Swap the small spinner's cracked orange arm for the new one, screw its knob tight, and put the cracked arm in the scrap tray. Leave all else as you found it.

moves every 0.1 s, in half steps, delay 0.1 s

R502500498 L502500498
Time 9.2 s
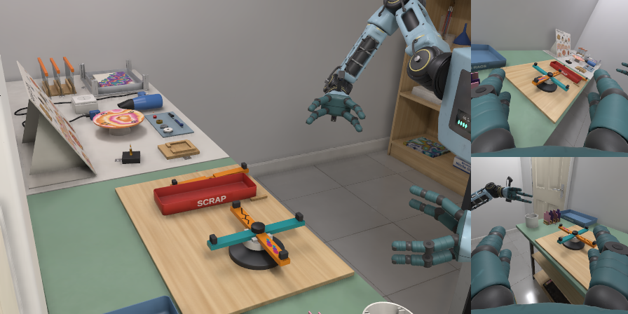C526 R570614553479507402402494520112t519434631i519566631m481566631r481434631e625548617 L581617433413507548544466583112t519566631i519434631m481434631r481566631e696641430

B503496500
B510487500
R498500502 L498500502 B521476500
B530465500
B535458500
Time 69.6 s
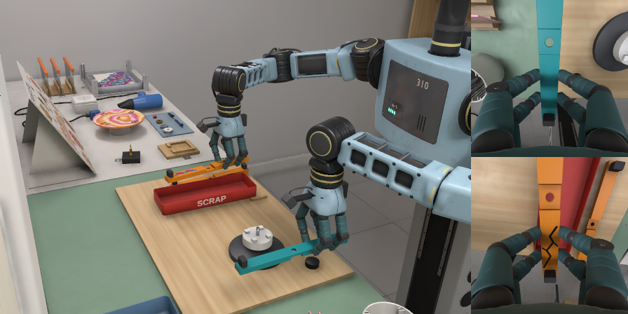C526 R500642545500600500448500585016t519484629i519517630m481517630r481484630e537595610 L546639449500600500456500590017t518516629i519483630m481483630r481516630e607590403

R498544524502520500500t500532481i500453461m500453461
R499536508
R502522502
R502506500500500502500
hold
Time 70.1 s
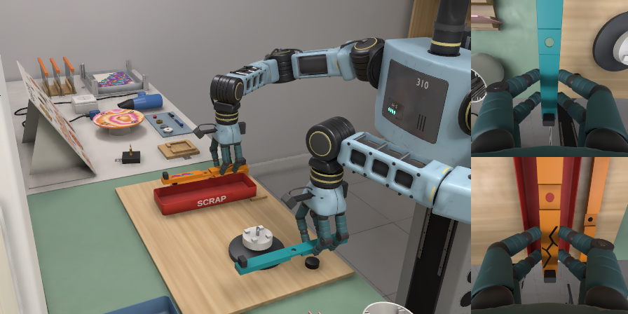C526 R499649548500600501458500591016t519484629i519517630m481517630r481484630e540596613 L546639449500600500456500590017t518516629i519483630m481483630r481516630e607590403

hold
R502498500
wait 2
R502498498
R502498496
hold
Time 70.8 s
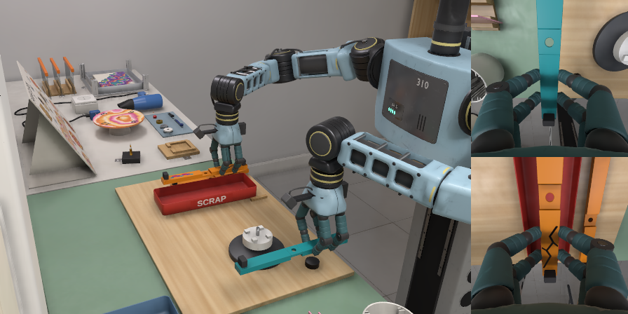C526 R499649548500600500458500591016t519484629i519517630m481517630r481484630e540596613 L546639449500600500456500590017t518516629i519483630m481483630r481516630e607590403

hold
R502500500
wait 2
R502514500
R502532498498502500500
R502552498
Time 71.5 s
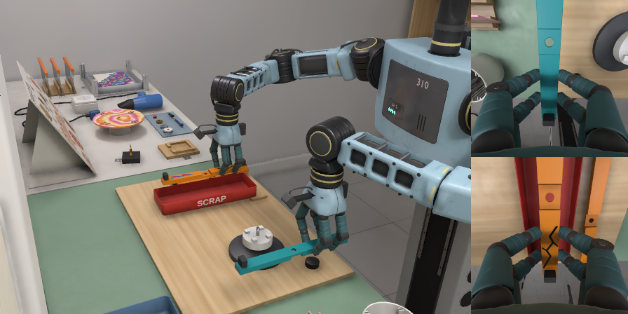C526 R499650548500600500458499591016t519484629i519517630m481517630r481484630e540596613 L546639449500600500456500590017t518516629i519483630m481483630r481516630e607590403

R502560498
R502560500
R504554500
R502542500
R502530500
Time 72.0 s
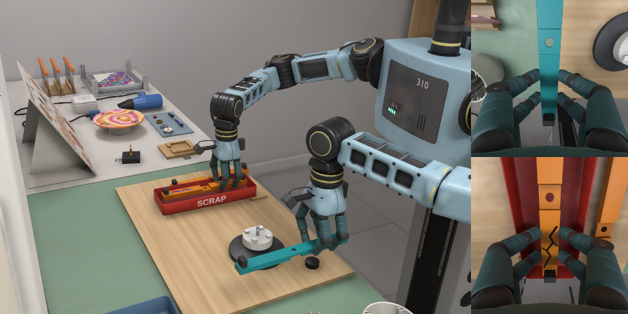C526 R499661548500600500459500591016t519484629i519517630m481517630r481484630e540600612 L546639449500600500456500590017t518516629i519483630m481483630r481516630e607590403

R502518500
hold
hold
hold
hold
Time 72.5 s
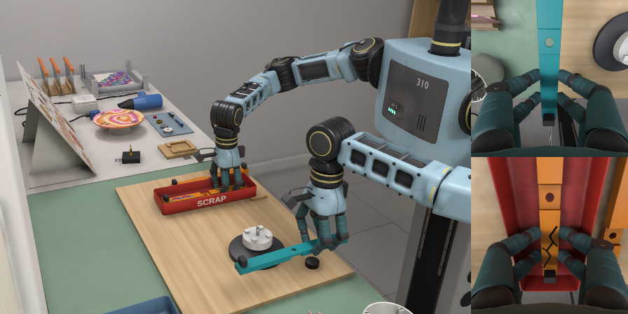C526 R499666548500600500459500591016t519484629i519517630m481517630r481484630e541602612 L546639449500600500456500590017t518516629i519483630m481483630r481516630e607590403

Rt500517493i500471485m500472485r500528486
R502496500t500501500i500501500m500499500r500499500
R502494500t500498500i500502500m500502500r500498500
R502492500t500497500i500503500m500503500r500497500 Lt501470483i500547460m500547460
R502492500
R502490500
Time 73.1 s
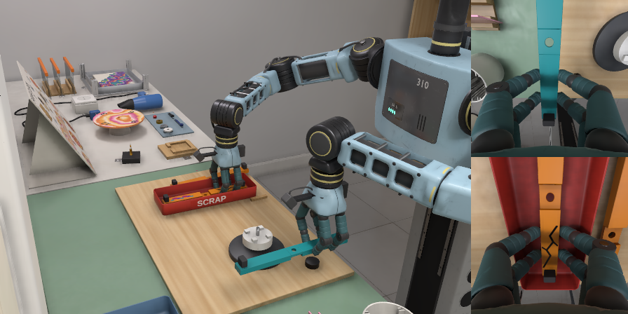C526 R499665548500600500459500591023t519481630i519520630m481520630r481481630e541602612 L546639449500600500456500590017t519516629i519483630m481483630r481516630e607590403

Rr500499500
Rt500498500i500502500m500502500r500498500
Rt500497501i500502501m500503501r500497501
Rt500497501i500502501
Ri500502501r500498501
hold
R502488500r500499500
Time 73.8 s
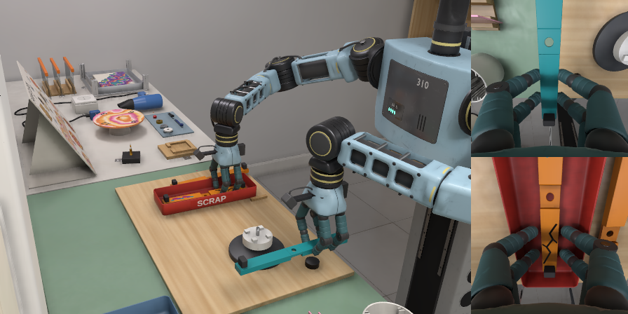C526 R499664548500600500459500591029t519477631i519523631m481523631r481477631e541601612 L546639449500600500456500590017t519516629i519483630m481483630r481516630e607590403

R502470500t500499500
R502446502
R504426504
R505422525
R506432557502498500500
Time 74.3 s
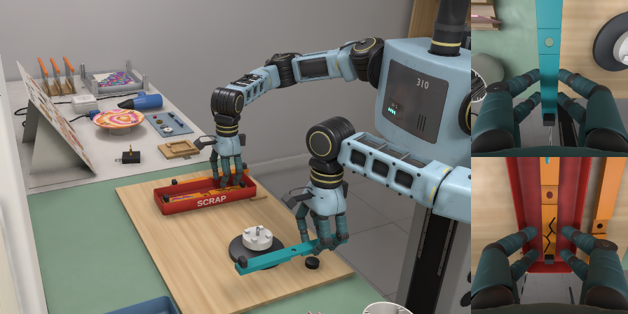C526 R499655548500600499459500591030t519476631i519523631m481523631r481477631e540599613 L546639449500600500456500590017t519516629i519483630m481483630r481516630e607590403

R509452587502496500500
R511472610500492498500
R510494614500492498500
R509516604
R508536575502496500500
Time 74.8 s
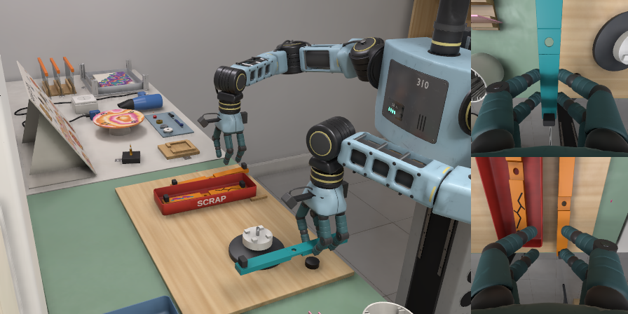C526 R500648567500600499456500590030t519476631i519523631m481523631r481477631e548592625 L546639449500600500456500590017t519516629i519483630m481483630r481516630e607590403

R506548543
R504542519
R502526504
R502510500500500500500
hold
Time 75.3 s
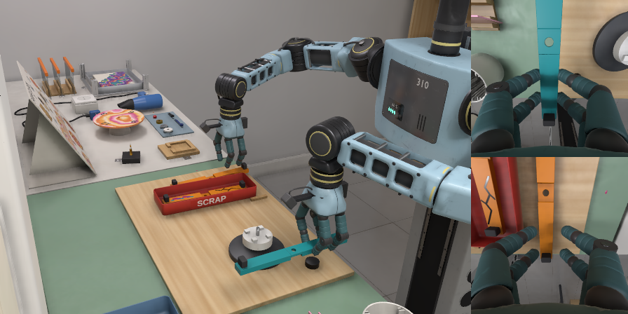C526 R501656574500600500454500589030t519476631i519523631m481523631r481477631e554590629 L546639449500600500456500590017t519516629i519483630m481483630r481516630e607590403

Lt499471484m500546461
hold
R502502498t500498500i500502500m500502500r500498500
R500512496502502496500
R501524492503502494500e485508486
R501532492503502494500
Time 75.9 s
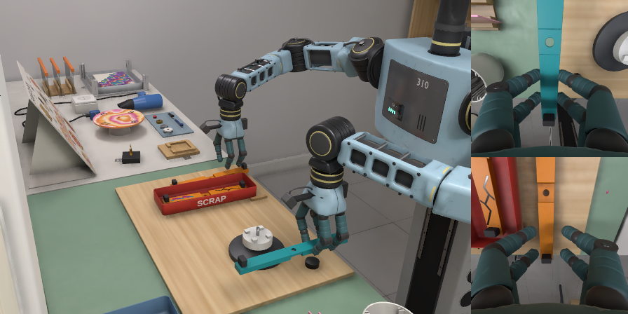C526 R501657574500600500455500589033t519475631i519524631m481524631r481476631e553591629 L546639449500600500456500590017t518516630i519483630m481483630r481516630e607590403

R501534494502502496500
R500534496 L502500500
R502530498
R502520500
R504510500500500500500
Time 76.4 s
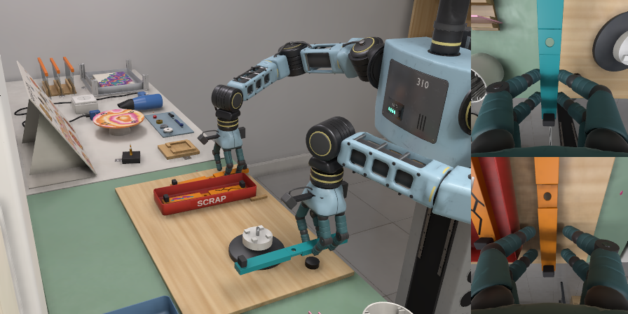C526 R501664573504600502456500590034t519475631i519525631m481525631r481475631e551593627 L546639449500600500456500590017t518516630i519483630m481483630r481516630e607590403

hold
hold
hold
Rt500505500i500495500m500495500r500505500
Rt500509500
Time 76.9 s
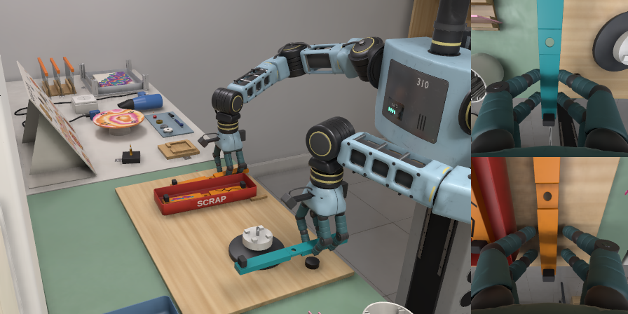C526 R501665573504600502456500590034t519475631i519525631m481525631r481475631e551594626 L546639449500600500456500590017t518516630i519483630m481483630r481516630e607590403

Rt500504500i500495500
Rt500504500i500495500m500495500r500505500
Rt500503500i500495500m500495500r500505500
Rt500507498i500489497m500489497r500510497
Rt500521490i500469483m500469484r500530484
Rt500532481i500455466m500455467r500544467
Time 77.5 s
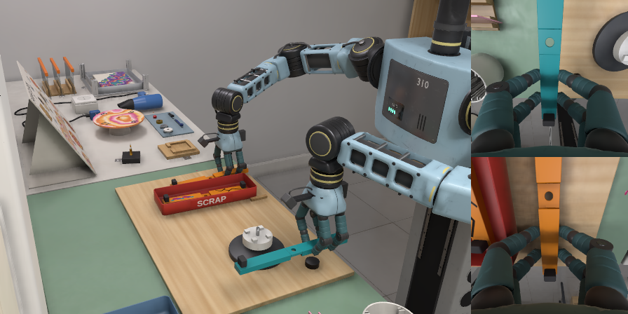C526 R501665573504600502456500590020t519482631i519518631m481518631r481482631e551594626 L546639449500600500456500590017t518516630i519483630m481483630r481516630e607590403

Ri500456467m500457468r500543468
Rt500529483m500457468r500542469
Rt500530482i500455465m500456466r500543468
Ri500455464m500455465r500543467
Rt500531481i500454463m500455464r500544466
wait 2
R502482498
R502462498
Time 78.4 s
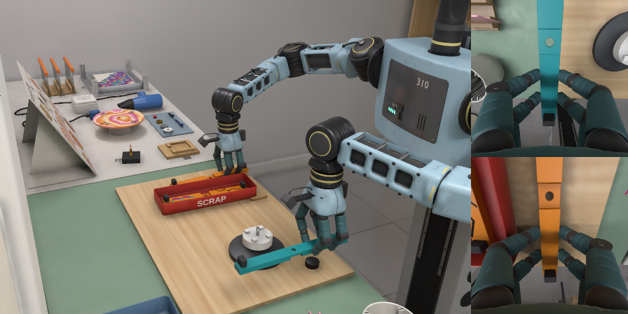C526 R501665573504600502456500590016t519484629i519517631m481517630r481484630e551594626 L546639449500600500456500590017t518516630i519483630m481483630r481516630e607590403

R502434500
R502414496500498500500
R504406480500488500500
R508412459500476500500
R510436439500464500500
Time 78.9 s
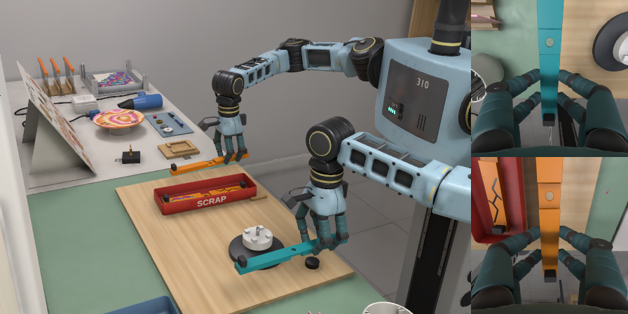C526 R501651572503600502453500588016t519484629i519517631m481517630r481484630e551591627 L546639449500600500456500590017t518516630i519483630m481483630r481516630e607590403

R512462425498458500500
R513484417498454500500
R515494415498452500500
R515498415498450500500
R515498415498450502500e461512446
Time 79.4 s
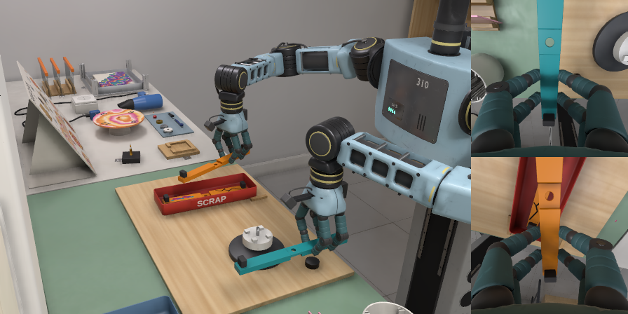C526 R503644556503600502428501569016t519484629i519517631m481517630r481484630e544593620 L545639449500600500456500590017t518516630i519483630m481483630r481516630e607590403

R515498415498450502500
R515498417498450502500
R515500417498450500500
R513500417498452500500
R515500415498452500500
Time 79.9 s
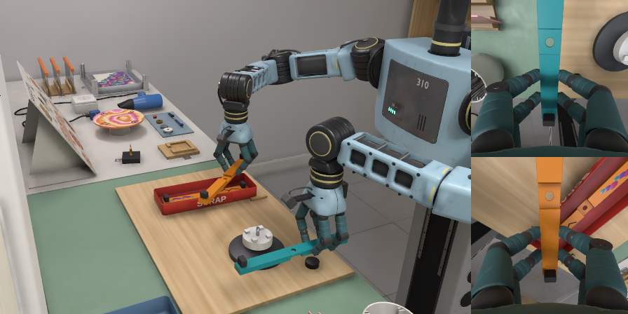C526 R505644538502600502408501539016t519484629i519517631m481517630r481484630e536596608 L546639449500600500456500590017t518516630i519483630m481483630r481516630e607590403

R515498415498452502500
R515498415496450502500
R515498417496450502500
R515500417496450502500
R515500417498452502500
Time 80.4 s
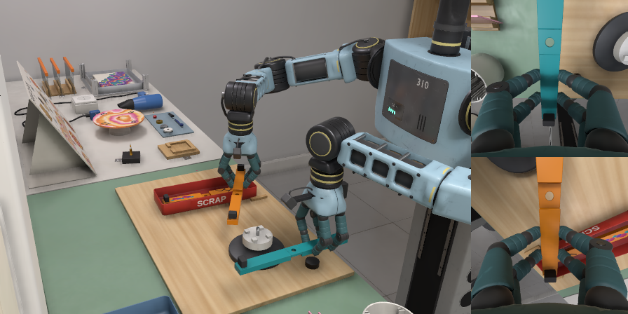C526 R508645521501600502400501505016t519484629i519517631m481517630r481484630e531598594 L546639449500600500456500590017t518516630i519483630m481483630r481516630e607590403

R515498417498452502500e486492424
R515498417498452502500
R515498417498450500500
R514502421498452500500
R511514437498462500500
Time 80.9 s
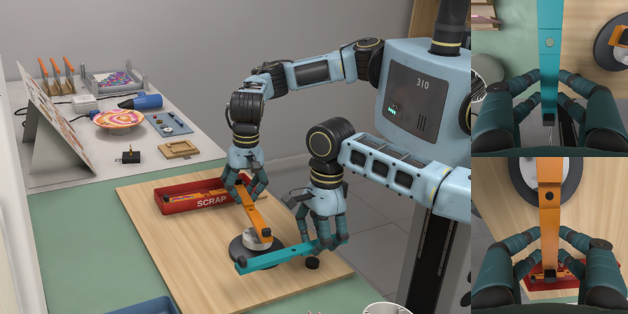C526 R510645503501600501405501470016t519484629i519517631m481517630r481484630e528597578 L546639449500600500456500590017t518516630i519483630m481483630r481516630e607590403

R509526457498474502500t500530482i500454462m500455463
R504524478
hold
R502504500
hold
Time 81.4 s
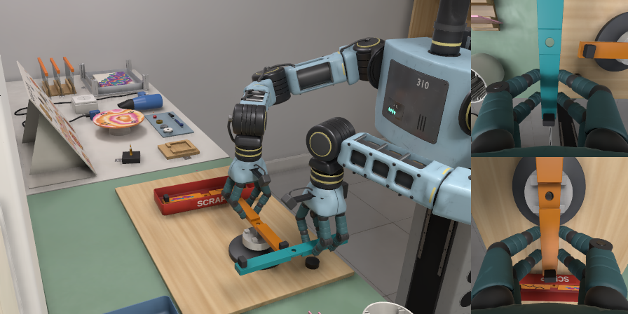C526 R511649495500600501410500456016t519484629i519517631m481517630r481484630e529598570 L546639449500600500456500590017t518516630i519483630m481483630r481516630e607590403

R502500502498500500500
Rt500531482i500454461m500454462
hold
hold
R502502504496498502500
R502506504
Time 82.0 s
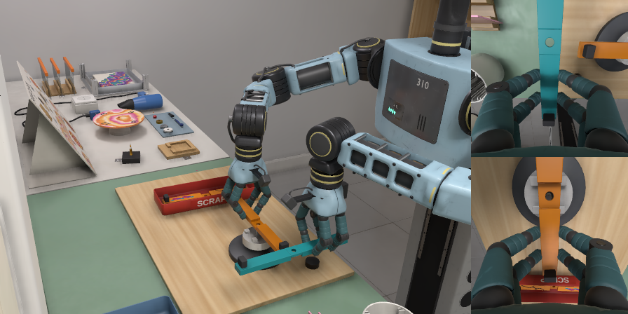C526 R511649495500600500410500456016t519484629i519517631m481517630r481484630e529598570 L546639449500600500456500590017t518516630i519483630m481483630r481516630e607590403

R502508504
R502508504
R502508502
R502506502
hold
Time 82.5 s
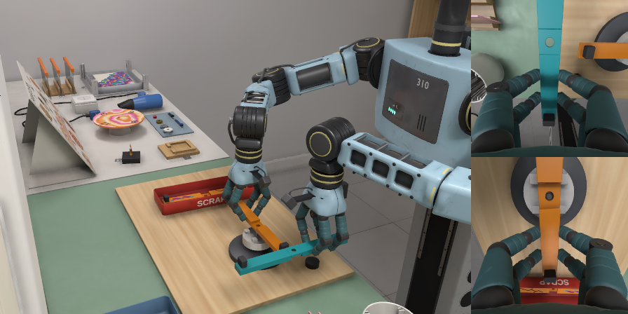C526 R511651496499600499411499455016t519484629i519517631m481517630r481484630e529599571 L546639449500600500456500590017t518516630i519483630m481483630r481516630e607590403

hold
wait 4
R502498504
hold
hold
hold
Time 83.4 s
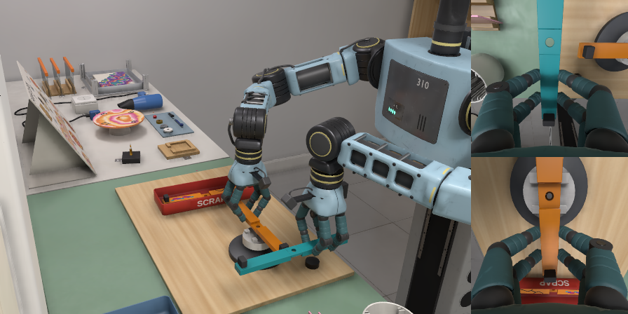C526 R511651496499600499411499455016t519484629i519517631m481517630r481484630e529599572 L546639449500600500456500590017t518516630i519483630m481483630r481516630e607590403

R502500502
R502502502
R502506502
R502508502
R502510502
R504510500
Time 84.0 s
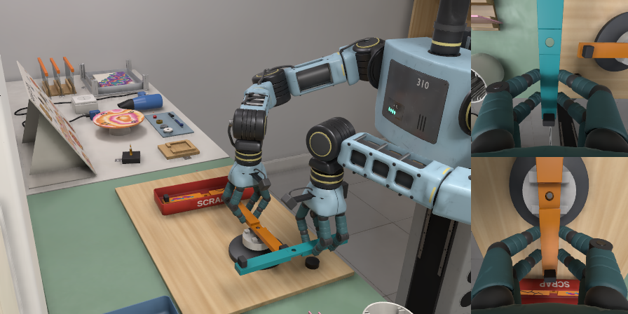C526 R511652496499600499411499455016t519484629i519517631m481517630r481484630e529600572 L546639449500600500456500590017t518516630i519483630m481483630r481516630e607590403

R504510500
R502510502
R502510502
R502510502 Lt501471484i500547459m500547460
hold
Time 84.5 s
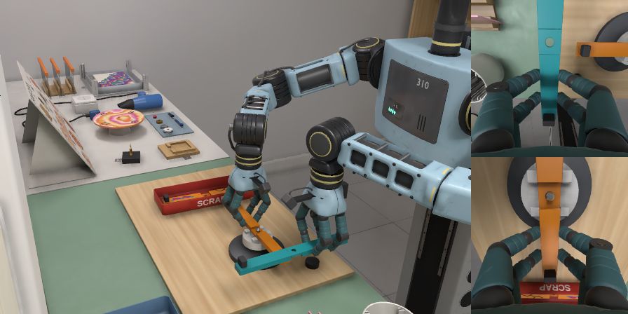C526 R511655496499600499411499455016t519484629i519517631m481517630r481484630e530601572 L546639449500600500456500590017t518516630i519483630m481483630r481516630e607590403

hold
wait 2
R502500502t500516493i500472485m500472485r500526487
Rt500499500i500499500m500501500r500501500
Rt500498500i500502500m500502500r500498500
Rt500496500i500504500m500504500r500496500
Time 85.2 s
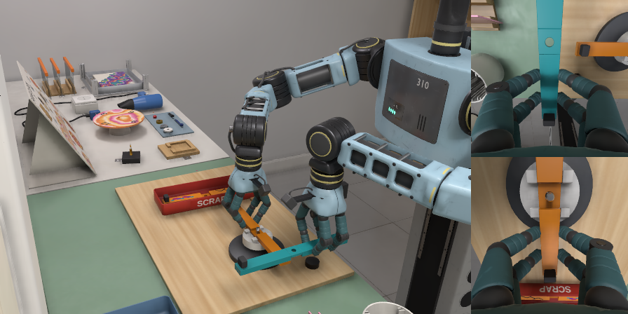C526 R511656496499600498411499455018t519483630i519517631m481517631r481483630e530601572 L546639449500600500456500590017t519516630i519483630m481483630r481516630e607590403

Rt500492501i500509500m500509500r500492500
Rt500490501i500510500m500510500r500490500
Rt500493501i500507500m500507500r500493500
hold
Rr500499500
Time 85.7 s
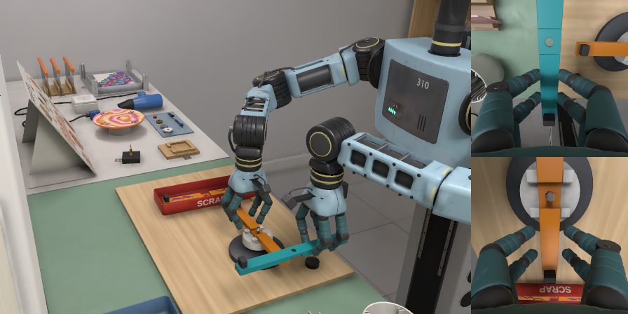C526 R512656496499600498411499455038t519473631i519528631m481527631r481473630e530601572 L546639449500600500456500590017t519516630i519483630m481483630r481516630e607590403

Rr500499501
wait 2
R502476502
R500454502
R495428508500500504500
R488418517497500508500 L502498504
R470420537488500515500e490464553 L496500516
